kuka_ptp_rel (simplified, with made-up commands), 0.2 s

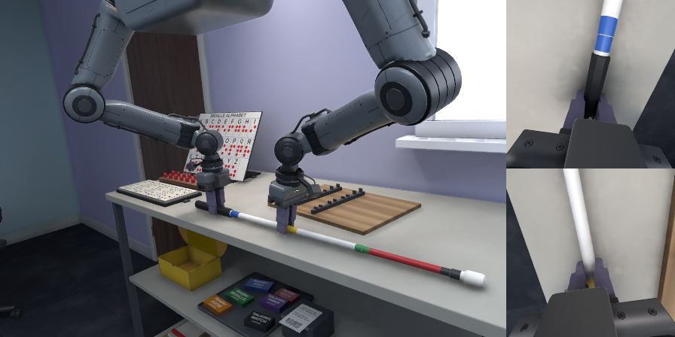R joints 10 28 -71 99 -43 -58 25, 188 -28 17, 0 18 -98, 100 -1 0, 16. L joints -32 24 -11 108 -38 -67 -33, 190 248 15, 0 0 -100, -100 1 0, 21. Torso joints 631. Base. Camera -459 -585 358, 69 70 -21, 70 -71 -8

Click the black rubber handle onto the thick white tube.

R: PTP_REL {A1 0.02, A2 0.24, A3 -0.17, A4 0.09, A5 0.50, A6 0.41, A7 -0.26}
R: GRIP(0.0)
L: PTP_REL {A1 0.06, A2 0.29, A3 -0.57, A4 -0.25, A5 0.73, A6 0.27, A7 -0.14}
L: GRIP(0.0)
